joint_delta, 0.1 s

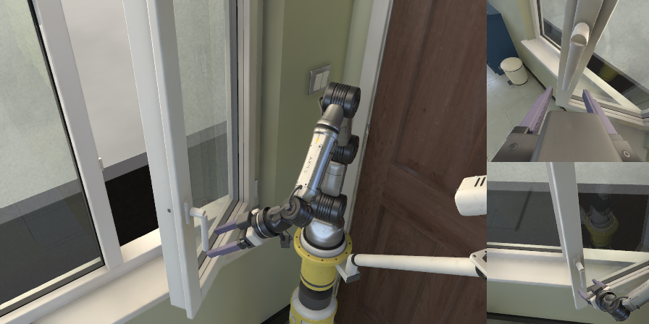R joints -42 -14 26 115 -64 60 110, 356 73 1077, 65 -46 -60, -52 -85 9, 60. Camera 561 825 1908, -28 -75 -60, -94 35 0

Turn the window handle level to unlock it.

R498535558482400540656500
